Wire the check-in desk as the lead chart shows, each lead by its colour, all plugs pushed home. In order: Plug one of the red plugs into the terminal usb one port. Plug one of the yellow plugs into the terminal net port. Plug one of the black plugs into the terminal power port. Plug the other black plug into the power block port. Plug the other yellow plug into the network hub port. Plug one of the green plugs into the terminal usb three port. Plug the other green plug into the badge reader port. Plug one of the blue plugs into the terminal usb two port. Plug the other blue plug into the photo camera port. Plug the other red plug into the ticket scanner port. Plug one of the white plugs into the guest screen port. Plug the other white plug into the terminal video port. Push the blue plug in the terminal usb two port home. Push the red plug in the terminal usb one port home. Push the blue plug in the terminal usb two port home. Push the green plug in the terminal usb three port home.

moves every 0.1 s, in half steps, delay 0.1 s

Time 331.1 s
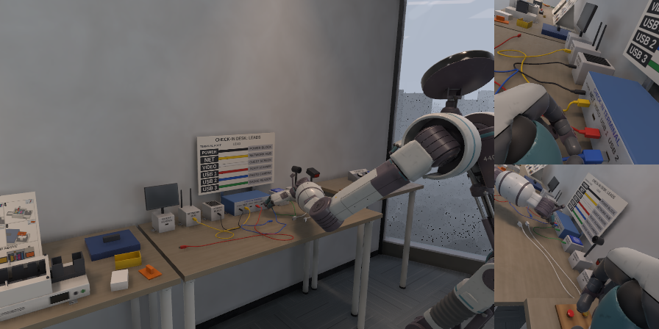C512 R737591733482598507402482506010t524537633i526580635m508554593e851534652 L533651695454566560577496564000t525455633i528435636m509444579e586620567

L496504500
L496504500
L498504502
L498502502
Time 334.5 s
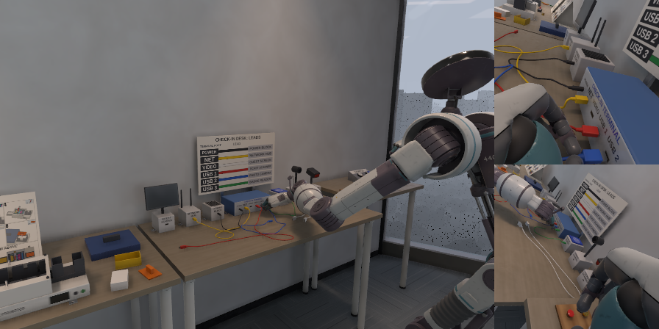C512 R738591733482598507402482506010t524537633i526580635m508554593e851534652 L529655696454566560577495563000t524454633i528435635m509444579e587620568

L498502502
hold
hold
hold
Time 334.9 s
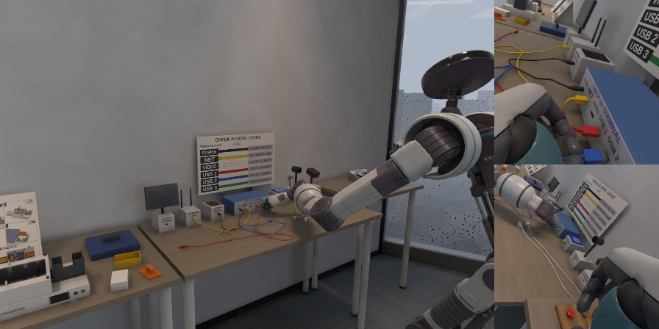C512 R738591733482598507402482506010t524537633i526580635m508554593e851534652 L529655696454566560577495564000t524454633i528435636m509444579e587620568

hold
L498502504
hold
L495500506
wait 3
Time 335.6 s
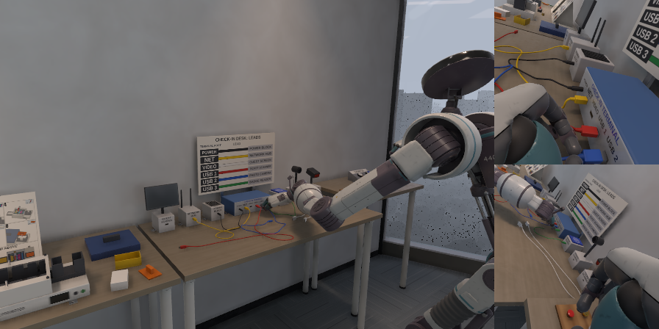C512 R738591733482598507402482506010t524537633i526580635m508554593e851534652 L529655697454566560577495564000t524454633i528435635m509444579e587620569

hold
L495502506500498496500
L495502508505498488500
L495500508507500489500
L495500508502500498500
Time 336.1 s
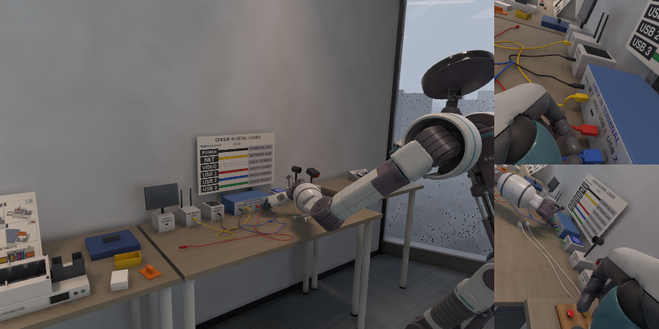C512 R738591733482598507402482506010t524537633i526580635m508554593e851534652 L529655697457566561576490564000t524454633i528435635m509444579e587620569

L495502510495500506500
L495502512493500509500
L495502512495500510500
L493502509500500500500
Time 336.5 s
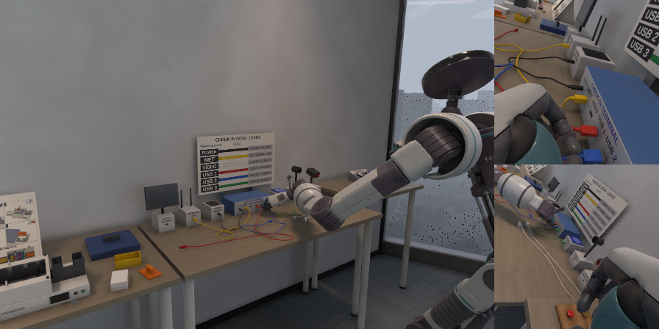C512 R738591732482598507402482506010t524537633i526580635m508554593e851534652 L529655697455566560577495564000t524454633i528435635m509444579e587620569

L493502509503500494500
L493502509503500494500
hold
hold
